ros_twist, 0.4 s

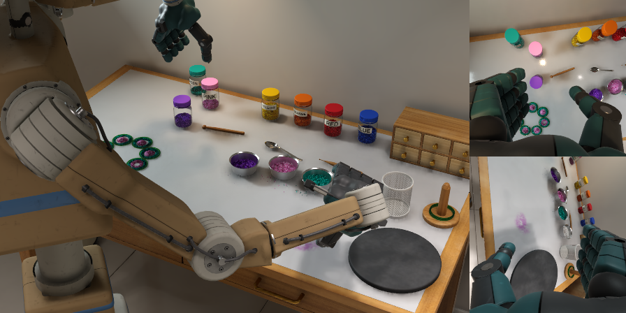R 639 -11 175, 15 75 -64, 62 44 65, 139, tips 0 -84 181, 43 81 184, 14 81 184, -14 81 184, -43 81 184. L 461 708 271, 24 12 -96, 60 -80 5, 89, tips 0 60 180, 43 -55 184, 14 -55 184, -14 -55 184, -43 -55 184. Camera 56 -1201 1228, 22 79 -57, 96 -28 -2

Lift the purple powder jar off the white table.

right_twist: {linear: {x: -0.003, y: 0.073, z: 0.030}, angular: {x: 0.51, y: 0.29, z: -0.36}}
right_gripper: {position: 0.140}
right_thumb: {thumb_x: 0.000, thumb_y: 0.000, thumb_z: 0.000}
right_index: {index_x: 0.000, index_y: 0.000, index_z: 0.000}
right_middle: {middle_x: 0.000, middle_y: 0.000, middle_z: 0.000}
right_ring: {ring_x: 0.000, ring_y: 0.000, ring_z: 0.000}
right_little: {little_x: 0.000, little_y: 0.000, little_z: 0.000}
left_twist: {linear: {x: -0.045, y: 0.057, z: -0.187}, angular: {x: -0.12, y: 0.19, z: 0.37}}
left_gripper: {position: 0.084}
left_thumb: {thumb_x: 0.000, thumb_y: 0.000, thumb_z: -0.001}
left_index: {index_x: 0.000, index_y: -0.001, index_z: 0.000}
left_middle: {middle_x: 0.000, middle_y: -0.001, middle_z: 0.000}
left_ring: {ring_x: 0.000, ring_y: -0.001, ring_z: 0.000}
left_little: {little_x: 0.000, little_y: -0.001, little_z: 0.000}
